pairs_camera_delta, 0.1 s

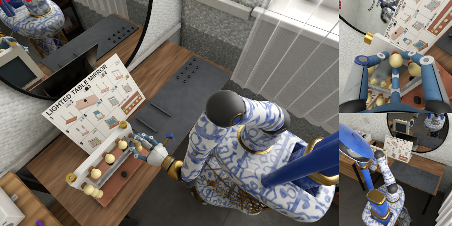R -138 106 760, -81 -51 29, 0 51 86, 32, tips 0 -24 146, 21 12 146, -20 12 146. Base. Camera 905, 0 -51 -86

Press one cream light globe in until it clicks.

position x=+0 y=+0 z=+0 rotation rx=+0.0 ry=+0.1 rz=-0.1 grip=+12 thumb thumb_x=+0 thumb_y=-6 thumb_z=+0 index index_x=+5 index_y=+3 index_z=+0 middle middle_x=-6 middle_y=+3 middle_z=+0 | base forward=+0 left=+0 turn_left=+0.0
